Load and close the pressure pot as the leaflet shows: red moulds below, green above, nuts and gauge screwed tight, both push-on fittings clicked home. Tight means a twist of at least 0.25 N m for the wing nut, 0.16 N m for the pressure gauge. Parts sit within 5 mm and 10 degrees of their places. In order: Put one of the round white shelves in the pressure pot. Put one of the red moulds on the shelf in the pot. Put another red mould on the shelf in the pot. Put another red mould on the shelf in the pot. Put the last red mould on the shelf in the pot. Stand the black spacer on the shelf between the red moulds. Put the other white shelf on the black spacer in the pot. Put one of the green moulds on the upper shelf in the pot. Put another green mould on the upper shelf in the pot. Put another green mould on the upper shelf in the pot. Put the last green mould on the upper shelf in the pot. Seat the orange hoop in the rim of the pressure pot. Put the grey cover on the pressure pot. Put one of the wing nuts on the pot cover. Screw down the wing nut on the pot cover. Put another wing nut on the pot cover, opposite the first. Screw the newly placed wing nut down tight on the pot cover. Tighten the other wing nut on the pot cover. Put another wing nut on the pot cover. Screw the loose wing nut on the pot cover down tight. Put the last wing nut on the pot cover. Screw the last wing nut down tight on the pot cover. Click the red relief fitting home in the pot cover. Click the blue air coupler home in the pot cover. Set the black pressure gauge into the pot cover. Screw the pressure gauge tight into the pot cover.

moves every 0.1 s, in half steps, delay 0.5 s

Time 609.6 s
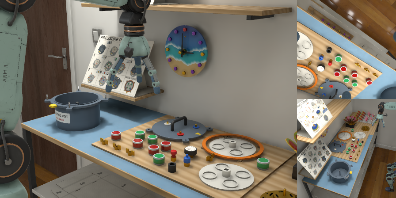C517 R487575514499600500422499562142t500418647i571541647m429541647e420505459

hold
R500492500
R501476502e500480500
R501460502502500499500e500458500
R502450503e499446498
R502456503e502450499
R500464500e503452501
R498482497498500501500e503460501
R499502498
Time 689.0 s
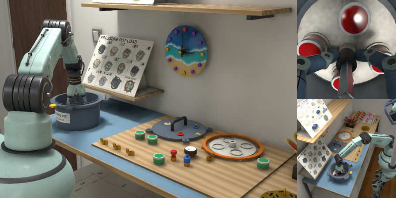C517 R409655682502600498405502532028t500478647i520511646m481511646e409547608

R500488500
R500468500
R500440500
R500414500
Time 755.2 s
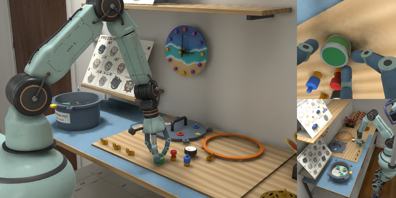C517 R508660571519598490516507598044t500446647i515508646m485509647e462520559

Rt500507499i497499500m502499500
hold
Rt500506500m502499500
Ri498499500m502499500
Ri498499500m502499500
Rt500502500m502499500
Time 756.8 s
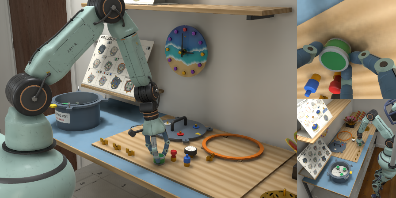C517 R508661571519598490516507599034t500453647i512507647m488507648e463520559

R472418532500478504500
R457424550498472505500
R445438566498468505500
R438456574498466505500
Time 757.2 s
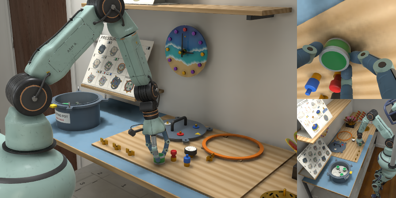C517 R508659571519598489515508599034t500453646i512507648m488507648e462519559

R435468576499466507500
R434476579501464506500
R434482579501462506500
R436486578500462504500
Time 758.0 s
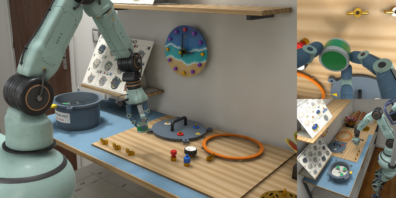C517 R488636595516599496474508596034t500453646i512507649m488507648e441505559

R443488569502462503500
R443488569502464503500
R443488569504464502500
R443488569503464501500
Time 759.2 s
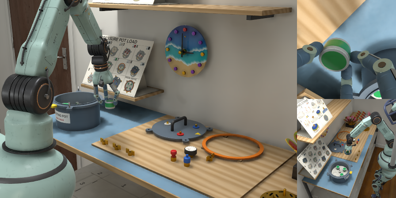C517 R449627642508599508410504543034t500453646i512507649m488507648e425508574

R434488579505464497500
R433490580506466499500
R431494581506466499500
R432502582505466497500
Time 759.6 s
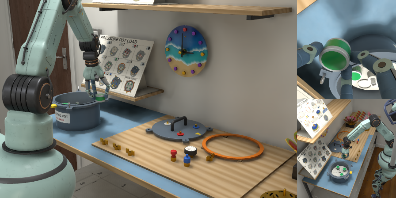C517 R436625658505599513402503518034t500453646i512507649m488507648e420512580

R434514579505470497500
R445534566505474497500
R460550548505478497500
R481546527504486500500
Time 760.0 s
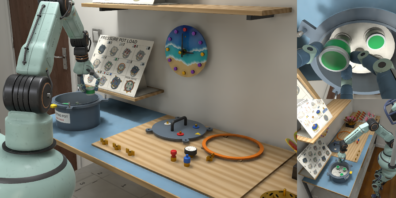C517 R421622675503599517401504490034t500453646i512507649m488507648e414518588

R493536508
R500518500
R502506499
hold
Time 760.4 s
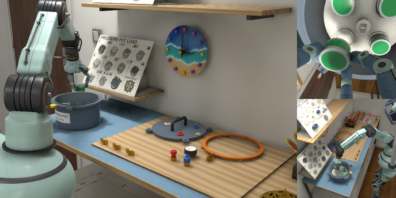C517 R407626692501598520406507468034t500453646i512507649m488507648e408530599

hold
R501512497
R500526496
R500538496
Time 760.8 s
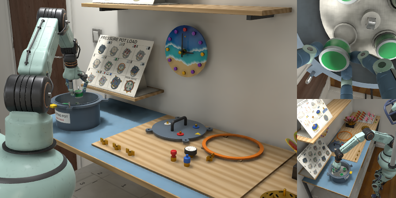C517 R404633695499598522408508462034t500453646i512507649m488507648e407536602

R501542497
R499536498
R499526498
R500518500
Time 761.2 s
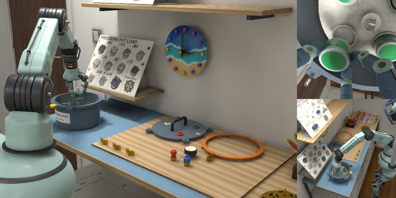C517 R404635695499598522408508462034t500453646i512507649m488507648e407536603

R500512500
R500508500
hold
hold
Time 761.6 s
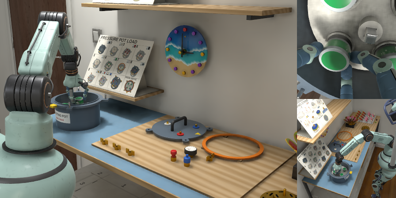C517 R404643694499598522408508462034t500453646i512507649m488507648e407539604

R500500500
Rt500492500i502501500m501500500
Rt500491500m501500500
Rt500491500m499500500
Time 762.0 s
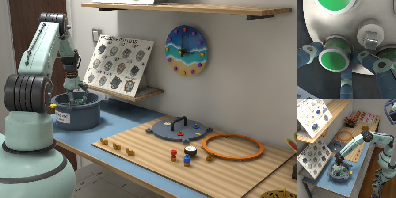C517 R404646694500598522408508462034t500453646i511507648m488507648e407540605

Rm499500500
Rt500499500
Rt500502500i502501500m498501500
Rm498502500
Ri502501500
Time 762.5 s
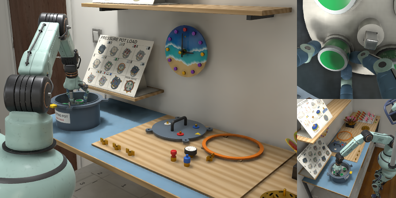C517 R404646694500598522408508462038t500448646i512507648m488507648e407540605

Ri502501500m498502500
Rm498501500
hold
Ri501500499m499500499
Ri500500499
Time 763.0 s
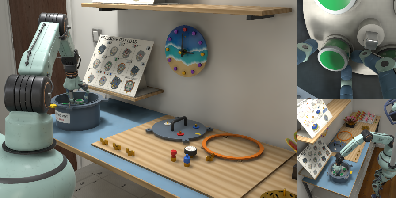C517 R404646694500598522408508462043t500445646i515508648m486508648e407540605

R500498500m500500499
R500484500i499500499m501500499
R500464500
R500442500
R500430500
R499442498
R500466500
R501484502
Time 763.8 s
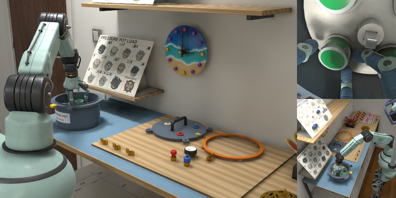C517 R404644694500598522408508462045t500445646i516509647m484509647e407540605

hold
R500500500
hold
R502498499500502500500t500506500i511506500m489506500
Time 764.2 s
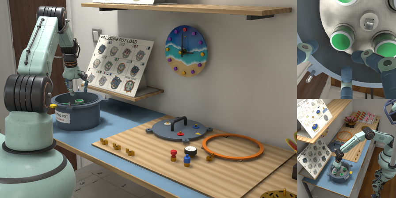C517 R404631694499598522408508462044t500446646i515509647m485509647e407534601

R505482497498506501500t500512500
R515466489498512504500t500512500
R542460469498522505500t500512500
R571466451498532505500t500512500
R587482439497538506500t500512500
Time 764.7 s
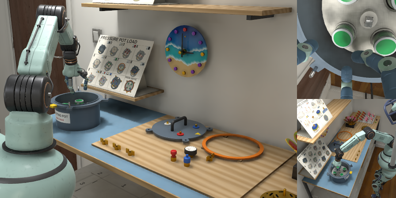C517 R404629694499598522408508462044t500446646i515509647m485509647e407533601

R591498437496540509500t500501500i497498499m504498499
R589508438496540509500t500503500i501500500m499500500
R591514437495544507500t500502500m499500500
R589516438495546507500t500504500i502501500
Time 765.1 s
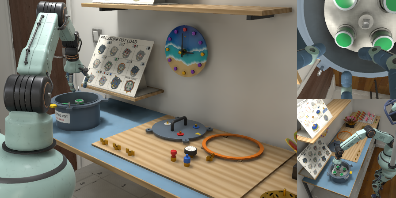C517 R409624691499598521404506471051t500458646i525514647m475515647e410528598

R591518437496548509500
R589518438496550509500
R589520438495550507500
R589520438495552507500
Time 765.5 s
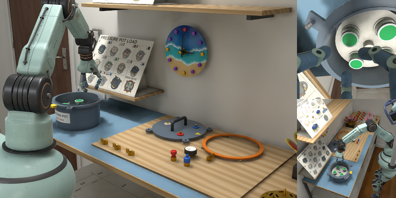C517 R428622678499598519400499500044t500466647i524514646m476514646e419520589

R587518439495552507500
R589518438495554507500
R589518438494554506500
R589520438494554506500
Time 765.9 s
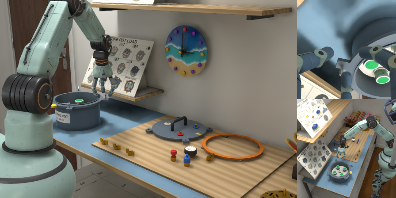C517 R447626664499599517407493536044t500470647i526515646m474515646e427516583

R591520437494556506500
R591518437494556506500
R589518438496554505500
R589520438496554505500
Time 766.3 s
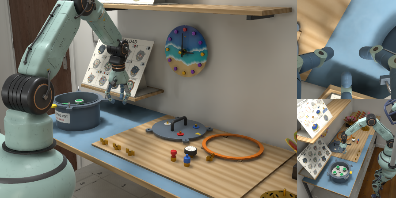C517 R467630651499599514429489570044t500470647i526515646m474515646e436516579

R590518440496554505500
R590518440495554503500
R589518438497554502500
R589518438497552502500
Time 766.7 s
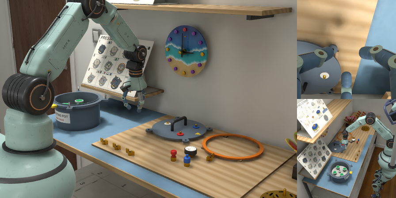C517 R486634637499599510464490593044t500470647i526515646m474515646e446518575

R589518438496550500500
R589520438496550500500
R587520439497548502500
R589518438496546500500
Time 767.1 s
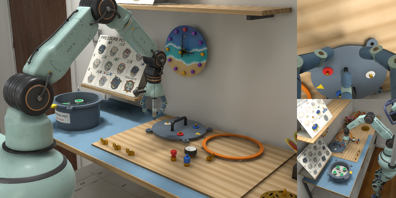C517 R506638623499600507505493600044t500470647i526515646m474515646e456523571

R591518437496544500500
R587520439497542499500
R586524440497540499500
R582526442497534499500
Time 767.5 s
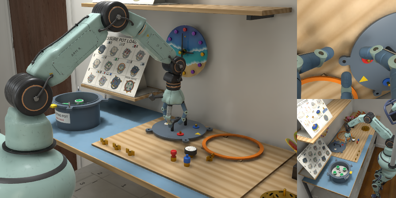C517 R526642609499600505543496590044t500470647i526515646m474515646e467529566

R573526450497530499500
R549524465497520499500
R527520482499512498500
R512512493
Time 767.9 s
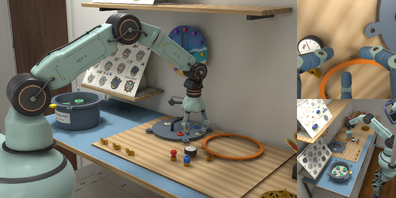C517 R545646596499600502570499571044t500470647i526515646m474515646e478540561

hold
hold
hold
hold
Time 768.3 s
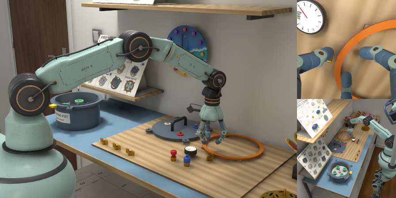C517 R560652585499600501584501554044t500470647i526515646m474515646e487553556

R498512504
R496526505
R498536504497500499500
R499538503
R499532503
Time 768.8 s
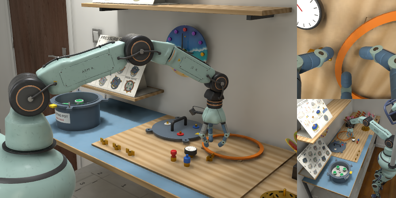C517 R561653584500600501585500552044t500470647i526515646m474515646e487555555

R500522500
R500510500
hold
hold
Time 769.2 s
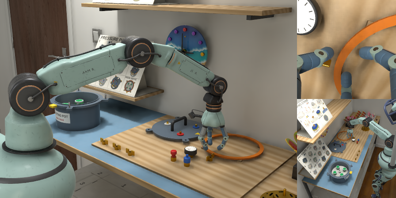C517 R561658585500600500585500552044t500470647i526515646m474515646e488558556

Rt500505500i496498500m504498500
hold
Rt500505500m504498500
Rt500505500i496498500m504498500
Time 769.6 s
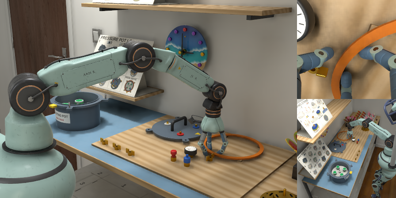C517 R561663585500600499585500552044t500470647i526515646m474515646e489561557

Rt500505500i496498500m504498500
Rt500505500m504498500
Rt500505500i496498500m504498500
Rt500505500i496498500m504498500
Rt500501500i496498500m504497500
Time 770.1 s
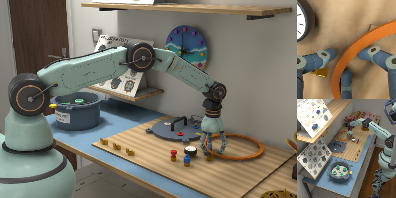C517 R561663585500600499585500552036t500475647i523513646m477513646e489561557

Rt500499500i496497500m504497500
Ri496497500m505497500
Ri496497500m505496500
Ri495497500m505496500
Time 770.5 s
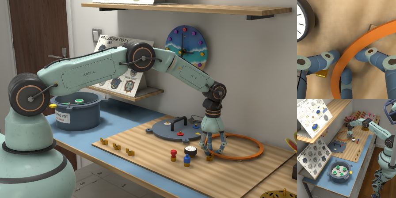C517 R561663585500600499585500552027t500480647i519511646m481511647e489561557

Ri495496499m506496499
Ri495496499m506496499
Ri495496499m506496499
Ri495496499m506496499
